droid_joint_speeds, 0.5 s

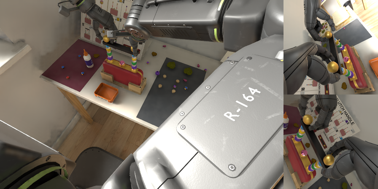R joints 112 29 -122 109 66 -43 66, 527 -36 255, -1 -1 -100, 88 48 -2, 33, tips 13 17 104, 20 62 106, 5 62 105, -8 33 54, -18 33 48. L joints 100 41 -110 96 113 -44 -29, 530 87 256, -1 2 -100, -29 96 2, 32, tips 12 -17 104, 20 -62 106, 6 -62 105, -8 -34 53, -18 -33 47. Torso joints 787. Base. Camera 149 -220 644, 47 17 -87, 41 -91 4

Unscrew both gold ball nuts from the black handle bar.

[-0.01, -0.29, 0.05, -0.08, 0.10, -0.70, 1.01, 0.59, 0.000, 0.000, 0.000, 0.000, 0.000, 0.000, 0.000, 0.000, 0.000, 0.000, 0.000, 0.000, -0.001, 0.000, 0.002, -0.18, -0.28, 0.24, -0.55, 0.30, -0.79, -1.16, 0.60, 0.000, 0.000, 0.000, 0.000, 0.000, 0.000, 0.000, 0.000, 0.000, 0.000, 0.000, 0.004, -0.001, 0.000, 0.002, 0.000, 0.000, 0.000, 0.000]
